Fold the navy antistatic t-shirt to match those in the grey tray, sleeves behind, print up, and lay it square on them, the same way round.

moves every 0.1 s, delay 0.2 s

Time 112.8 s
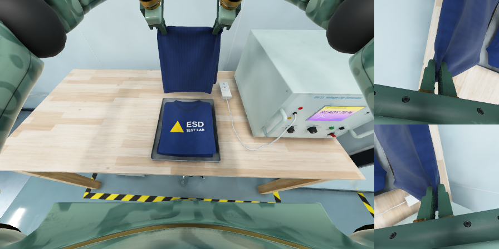C556 R530551403489581558502442581007e568514306 L477550404513581557498558418007e437515308 E500556

R500516498e508518504 L500517498e490517505
R500508497e507513503 L500509498e493512503
L500501498e496505501
hold
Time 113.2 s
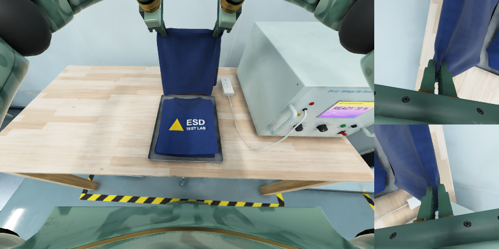C556 R530551399490581558502442582007e572512304 L477550400513581557498558419007e433513306 E500556

R500498498
R500500499
hold
hold
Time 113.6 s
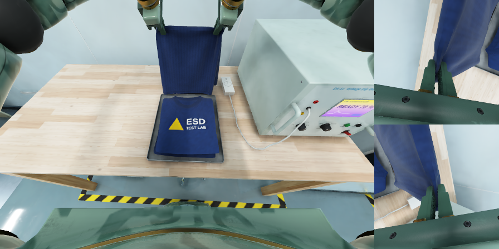C556 R530549398489581558502442582007e572511304 L476548399513581557498558419007e433512306 E500556

hold
hold
hold
hold
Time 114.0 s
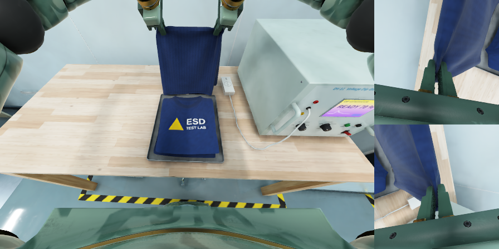C556 R530549398489581558502442582007e572511304 L476548399513581557498558419007e433512306 E500556

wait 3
L500499499
hold
R500500496 L500499496
R500501490 L500501490
R500501487 L500501486
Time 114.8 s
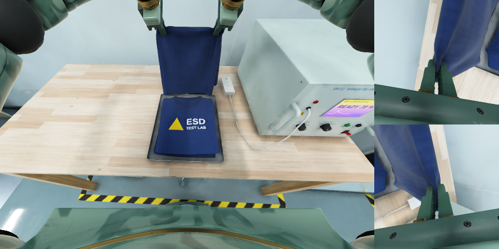C556 R530550398489581558502442582007e573511304 L477549399513581557498558419007e432512306 E500556

R500501486 L499501486
R500501486 L500501486
R501501486501500500500 L500502486
R500502485 L499502485
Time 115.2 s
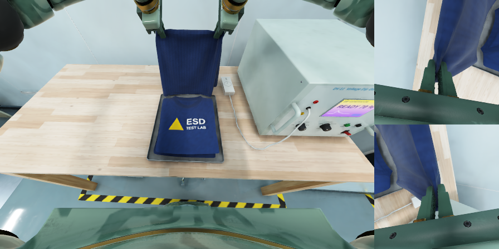C556 R530551392489581558502442581007e579509302 L477550393513581558498558419007e425510304 E500556

R499502483499500500500 L499502483
R500501482 L499501482499500500500
R500501482 L500501482
R500502483499500500500 L500502482499500500500
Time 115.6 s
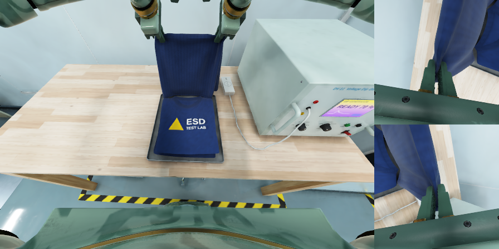C556 R530552385489581558502442581007e584507299 L476551386513581557498558418007e419508302 E500556

R500502483 L499502483
R500502482499500500500 L500502483499500500500
R500504482498500500500 L500504482498500500500
R500505483 L500505482498500500500
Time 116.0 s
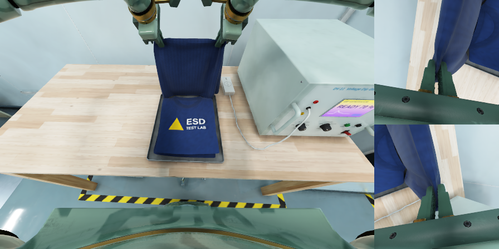C556 R530553378489582557502443582007e589506297 L476552379513582556498557418007e415507300 E500556

R499505483498500500500 L499505483498500500500
R500505482 L499505482498500500500
R500505482498500500500 L500505482
R500508482498500500500 L500508482498500500500
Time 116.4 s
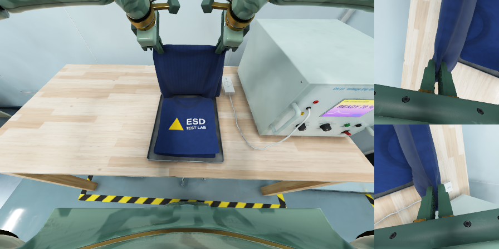C556 R529556370489583555502445584007e592505295 L476555371513583554498554416007e411506298 E500556

R500511483498500500500 L499511483
R500514483 L499514483498500500500
R500514483498500500500 L500514482
R500514483 L500514482499500500500
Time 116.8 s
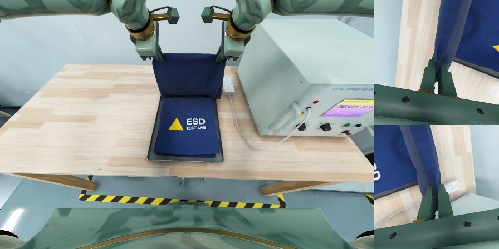C556 R529560363489584552502447585007e595506294 L476559364513585552498552415007e407507297 E500556

R499514482498500499500 L500514483498500500500
R499514482 L500514483
R500514483498500500500 L499514482498500500500
R500514483 L499514482
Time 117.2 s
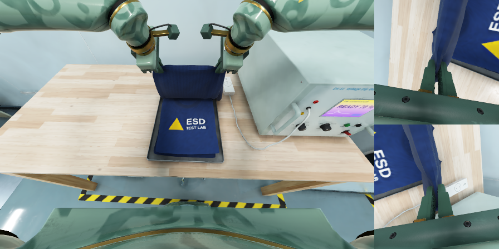C556 R529567355490586550502450586007e598507293 L476566357513586550498551414007e405508296 E500556

R500514483498500500500 L500514483498500500500
R500510487 L500510487
R500504494 L500504494
L500500498
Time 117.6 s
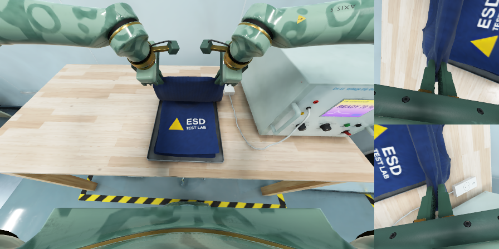C556 R529573349489587548502452588007e599509293 L476572350514587548498548412007e402510296 E500556

hold
hold
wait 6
R500506492 L499507492
R500514485499500500500 L499514485499500500500
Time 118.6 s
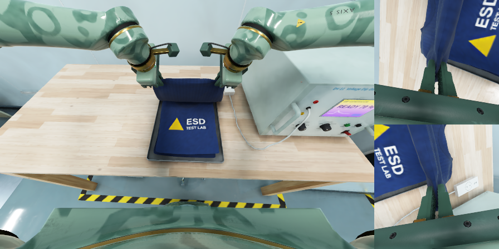C556 R529573348489587548502452588007e599509293 L476572349514587547498548412007e402510296 E500556

R499517482e502503500 L499516482498500501500
R499516482499500500500 L499516482
R499516482498500500500 L498516482499499500500
R499516483498500500500 L498516482498499500500e498504500
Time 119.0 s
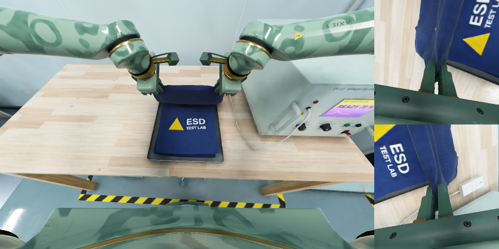C556 R529579342489588547502453588007e600511293 L475578344513588546498547412007e401513296 E500556

R499516483498500500500 L499516482498500500500e499504500
R499516483 L499516483e497506500
R499516482499500500500 L499516482498500500500e499506501
R499516482499500500500 L499516482
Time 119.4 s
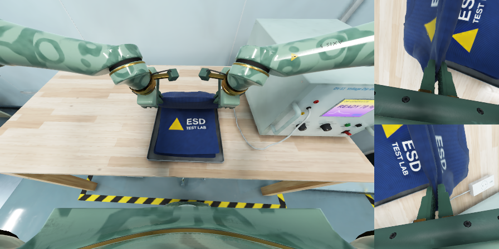C556 R528586335489589545502455589007e601514294 L475585336513589544498545411007e400515296 E500556

R500518483498500500500 L499517483499500500500
R500518483 L499518483499500500500
R499518483499500500500 L499518483
R499518483499500500500 L500518482499500500500
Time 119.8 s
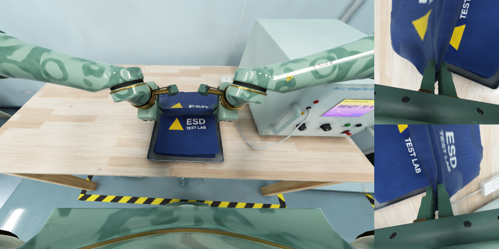C556 R528594327489590543502457590007e600518295 L474593329513589543498543410007e400519297 E500556

R500519483 L500518483498500500500
R500519483499500500500 L500519483
R500518483 L500518483499500500500
R500517484499500500500 L499517483499500500500
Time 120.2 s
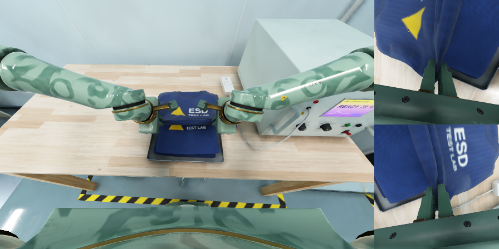C556 R527602320489590542502458591007e599523297 L474601321513590541498542409007e401524298 E500556

R500515486498500500500 L499515486
R500513488 L500512488499500500500
R500511489 L500511488
R500510489499500500500 L500511489499500500500
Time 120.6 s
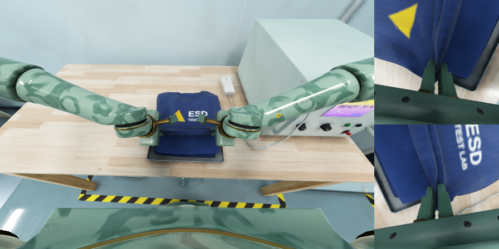C556 R527610314489591540502460592007e598528298 L474609315513591540498541409007e402529300 E500556

R500510489 L500511489499500500500
R500511489499500500500 L500510489499500500500
R500509491499500500500e495505502 L500508490498500500500
R500507492498500500500 L500507492
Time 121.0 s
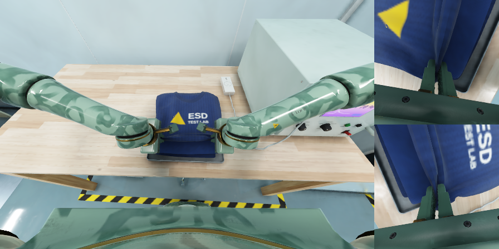C556 R527614309489591539502461592007e597532299 L474614310513591539498539408007e403533300 E500556

R500506492 L499506493499500500500
R500505493499500500500 L499505493498500500500
R500503495 L500503495
hold
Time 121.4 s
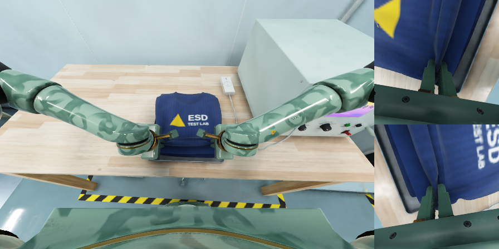C556 R527618306489592538502462593007e596534299 L474617307513592537498538407007e403535300 E500556

hold
hold
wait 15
R500500499499500500535 L499500499499500500534
R500499498 L499499498500500501500
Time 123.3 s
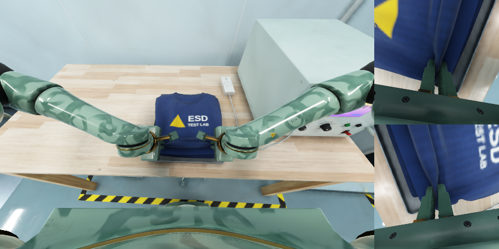C556 R527618305489592538502462593007e596534300 L474617306513592537498537407007e403535301 E500556

R500498498 L500498499
R500497499499500500500 L500497499500500500500
R500497499 L500497499
R500496499499500500500 L500496499
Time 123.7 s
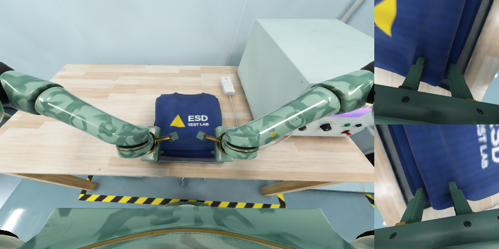C556 R527618305489592537502463593042e596534299 L474617306512592537498537407041e403534301 E500556

R500492498497500500500 L500493498498500500500
R500488497496500500500 L500489497495500500500
R500487497495500500500 L500486497495501500500
R500486498495500500500 L500485498495500500500
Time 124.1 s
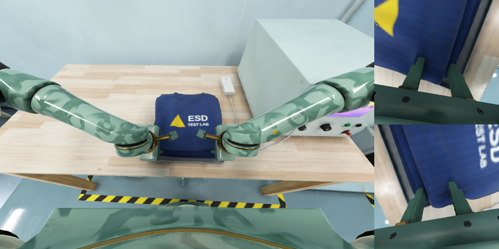C556 R527615304489593534502466594042e597531299 L473614305512593534498535406041e402532300 E500556

R500484503495500500500 L500484503494500500500e497484497
R500481508494500500500 L500482508495500501500e496484497
R500480510494500500500 L501480510495500501500e497485497
R500481509495500500500 L501481510495500500500e496487496
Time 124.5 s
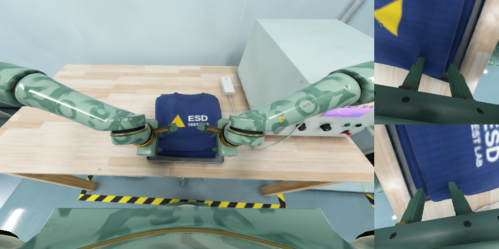C556 R527608305489596527502474596042e600526297 L473607306512596527498527404041e400526299 E500556

R500488506 L500488506e497492497
L500496502499500500500
hold
hold
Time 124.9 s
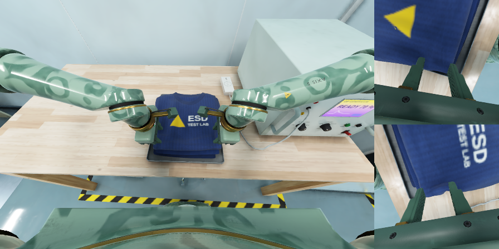C556 R527602308489597521502479598042e601522296 L474601309512597521498522402041e399522298 E500556

R500500508501506501500 L500500509500494498500
R501500518501512503500 L501500519500488497500
R501501522500514503500 L501501523500485497500
R501501522500514503500 L502501522500485497500
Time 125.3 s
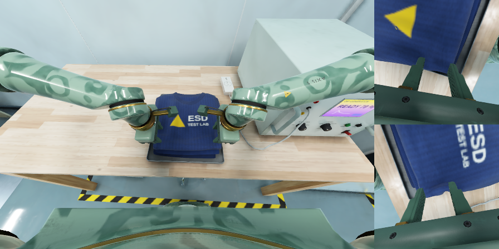C556 R527602312489597523511478597042e601523296 L474601313512597522507521402041e399524298 E500556

R500500522500514503500 L501501521500486497500
R500501521500515503500 L501501521500486497500
R501501521500515503500 L501501521500486497500
R501501521500514503500e497502502 L501501521500486497500
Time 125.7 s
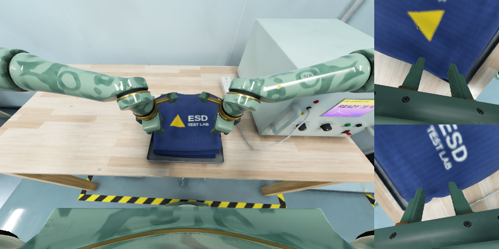C556 R527602321490596524531480593042e601526296 L474602322512596524526520406041e400526299 E500556

R500501521500514503500 L502501521501486497500
R500501521500514503500 L502501521501486497500
R501501521500514503500 L501501521500485497500
R501501522500514503500 L501500522500485497500
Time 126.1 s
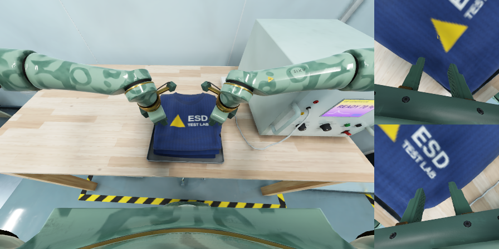C556 R528604330491596526551482584042e599528298 L475603332510596526547518414041e403529300 E500556

R501501521500514503500 L501501521500486497500
R501500521501514503500 L501501521500486497500
R501501521500514503500 L502501521500486497500
R500501521500514503500 L502501521500486497500
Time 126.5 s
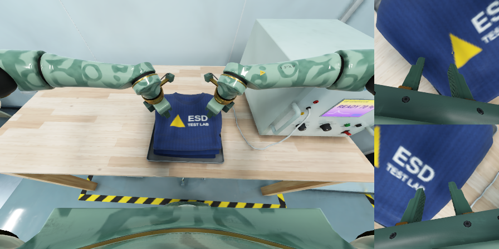C556 R528604340492596527569485571042e596531299 L476603341509596527566515426041e406532302 E500556

R500501521500514503500 L501501521500486498500
R501501521500514503500 L501501521500486498500
R501501521500514503500 L501501521500486497500
R501500521500514503500 L501501521500486497500
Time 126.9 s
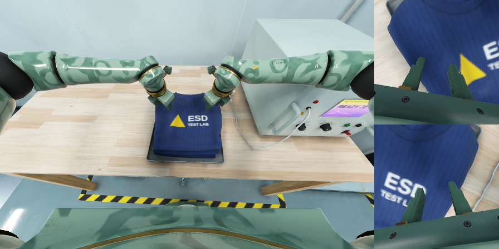C556 R529605350494596528583489554042e593533301 L476604351506596528581512443041e411534304 E500556

R500501521500515503500 L501500521501486497500
R501501521500515503500 L502501521501486497500
R501501521501514503500 L501501521500486497500
R501501521501514502500 L501501521500486497500
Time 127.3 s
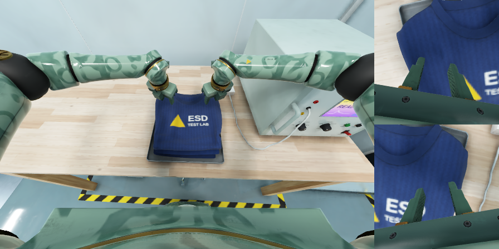C556 R529606359497596529594493534042e588536303 L477605360504595529592508461041e416537306 E500556

R500501520500514502500 L501501521500486497500
R500501520500514503500 L501501521500486497500
R501501521500514503500 L501501521500486497500
R501501519500513503500 L502500520500487498500
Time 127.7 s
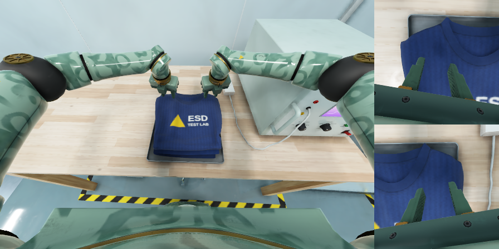C556 R529606369499596529599497513042e581538305 L477606370503596529598503482041e423539307 E500556

R500500511500508502500 L501500512501492499500
R500499503
hold
L500499499500500500500
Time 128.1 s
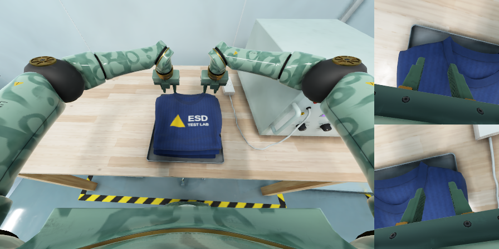C556 R530607375500596529600500497042e576540306 L478606377501596529600500498041e429540308 E500556

hold
hold
R500504501 L500504501
R499509502 L499509503
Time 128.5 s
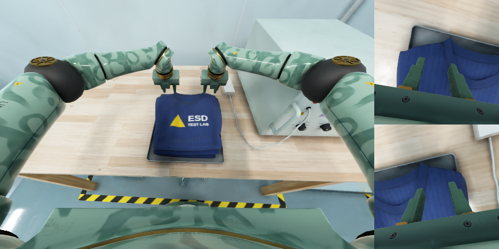C556 R530607375500596529600500498042e577540306 L478606377501596529600500498041e429540308 E500556

R499512502 L499512504
R499512502501500500500 L499511504
R500511502 L499511503
R500511502 L499511504
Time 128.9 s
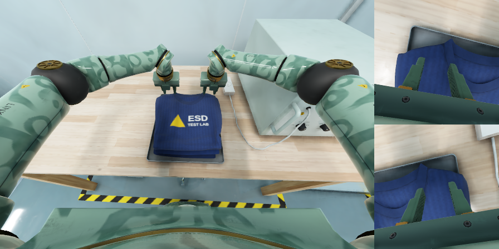C556 R529611376500596529600500498042e575543306 L477610378501596529600500498041e431544308 E500556

R499512502 L500511504
R500511502 L500511503
R500506501 L500506502
hold
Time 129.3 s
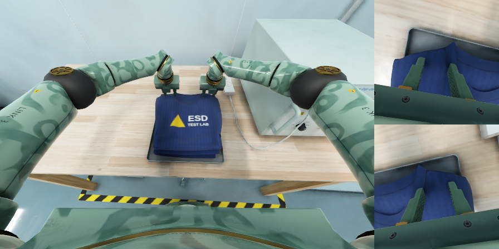C556 R529617378500595530600500498042e573546306 L477616380501596529600500498041e434547308 E500556

hold
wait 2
R500500499 L499500500
R500502499 L500502500
R500503499 L500503499
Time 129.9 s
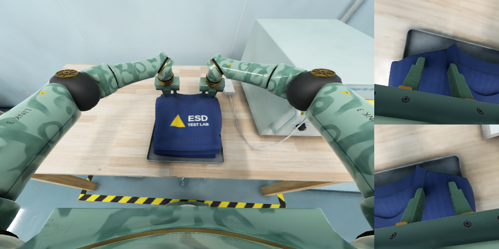C556 R529618378500595530600500498042e572546306 L477617381501596529600500498041e435547308 E500556

R500503500 L500503499
R500504500 L499504500
R500504500 L500504500
hold
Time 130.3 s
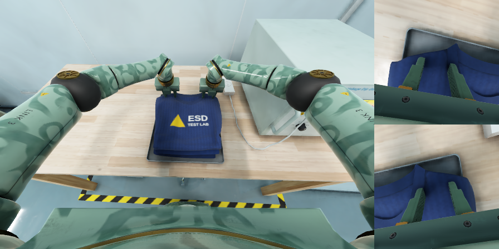C556 R529619378500595530600500498042e572547306 L477618381501596530600500498041e435548308 E500556

L500503500
R500504500
L500503500
L500504500
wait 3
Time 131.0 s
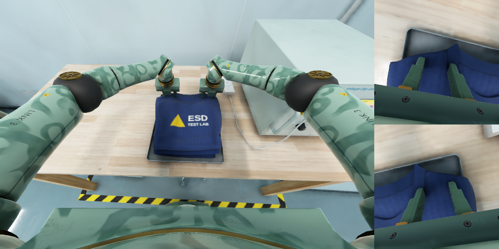C555 R529619378500595530600500498042e572547307 L477618381500595530600501498041e436548308 E500556

L500503500
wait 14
L500504500500500500500
R500505500 L500504500500499501500
L500503500500499502500
R500504500 L500504500499499502500
hold
hold
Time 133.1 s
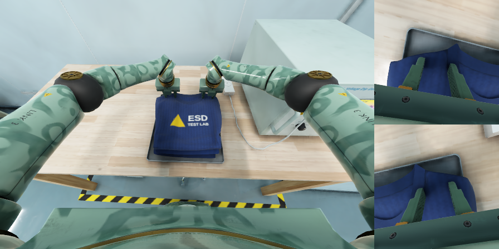C555 R529619378500595530600500498042e572547307 L477618381498595530600503499041e437548308 E500556

L500504499500500500500
hold
L500504500
hold
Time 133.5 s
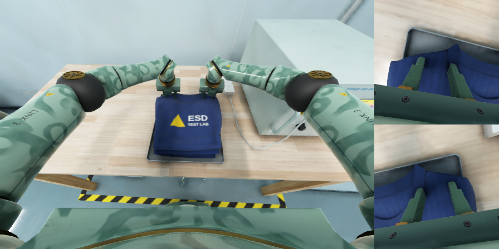C555 R529619378500595530600500498042e572547307 L477618381497595530600504499041e437548308 E500556

hold
R500504500500500500497 L500504500500500500497
hold
R500505500 L500504500499500500497
R500505500499500499497
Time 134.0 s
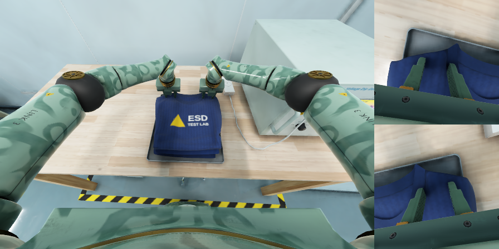C555 R529619378500595531600500498040e572547307 L477618381497595530600504499039e437548308 E500556

L500504499500500500497
R501504500500500500497
L500504500499499500497
R502505499499500500497
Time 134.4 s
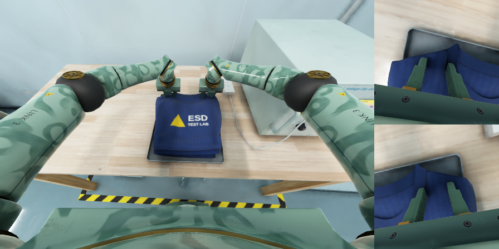C555 R529619378501595531600500498035e572547307 L477618381497595530600504499034e437548308 E500556

L500504500500500500497
R501504500499500499497
L500504500500500499497
R502505500500500500497
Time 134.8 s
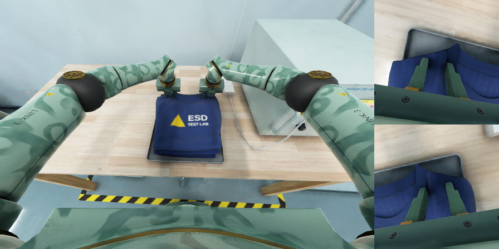C555 R529619378500595530600500498030e572547307 L477618381496595530600504499030e437548308 E500556

L500505499499500500497
R502505500500501500497
L501504500500500500497
R502504500499500499497
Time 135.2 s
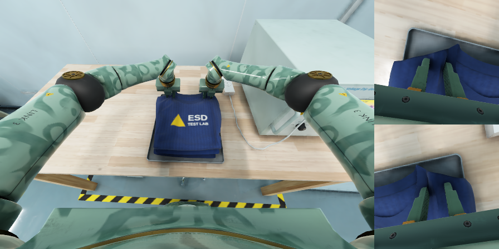C555 R529619378500595531600501498026e572548307 L477618381497595530600504499025e437548308 E500556

L500504500499500500497
R502505500499500499497
L500505500500500500497
R502505500500500500497 L500504500
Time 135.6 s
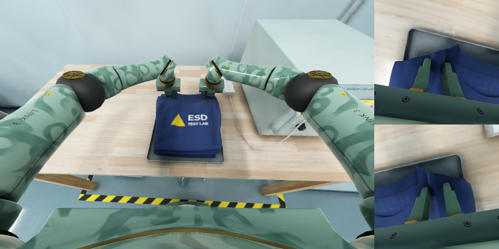C555 R529619378500595530600500498022e571547307 L477618381496595530600504499021e438548308 E500556

L500504500499500499497
R502504500500500499497
L500505500500500500497
R502505500499501499497
